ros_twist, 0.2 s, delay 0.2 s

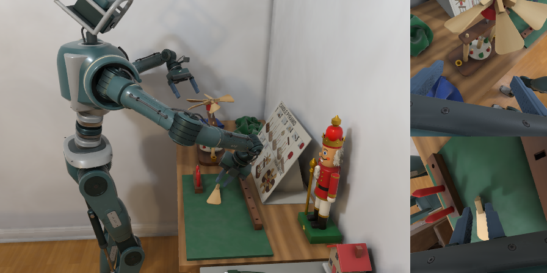R 400 -349 59, -32 42 -85, 75 -44 -50, 22. L 466 153 258, 21 -64 -74, -95 -32 0, 110. Base. Camera -176 -1421 773, 39 83 -40, 91 -42 1

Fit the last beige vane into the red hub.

right_twist: {linear: {x: -0.022, y: 0.018, z: -0.056}, angular: {x: -0.01, y: -0.05, z: 0.00}}
right_gripper: {position: 0.022}
left_twist: {linear: {x: 0.000, y: 0.000, z: 0.000}, angular: {x: 0.00, y: 0.00, z: 0.00}}
left_gripper: {position: 0.110}
cmd_vel: {linear: {x: 0.000, y: 0.000}, angular: {z: 0.00}}
